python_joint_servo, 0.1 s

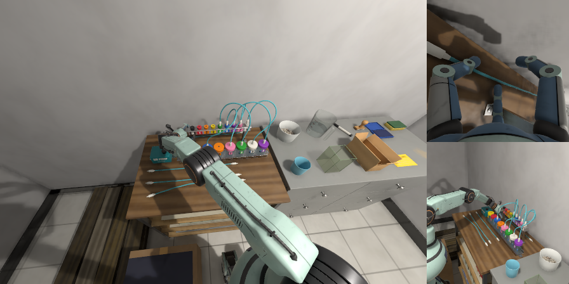R joints -34 81 36 -71 49 164, 737 306 837, 73 -33 -59, -9 -91 40, 71, tips 0 -43 147, 38 22 146, -37 21 146. Torso joints 303. Base. Head -6 50. Camera 47 202 1552, 64 -7 -77, -11 -99 0
arm.servo_j([-0.589, 1.419, 0.632, -1.248, 0.852, 2.863])
arm.gripper.move(0.071)
arm.move_thumb(0.000, -0.043, 0.147)
arm.move_index(0.038, 0.022, 0.146)
arm.move_middle(-0.037, 0.021, 0.146)
torso.move(0.303)
base.move(0.000, 0.000, 0.000)
head.move(-0.105, 0.872)

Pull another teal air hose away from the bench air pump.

arm.servo_j([-0.586, 1.453, 0.586, -1.242, 0.851, 2.848])
arm.gripper.move(0.070)
arm.move_index(0.037, 0.022, 0.146)
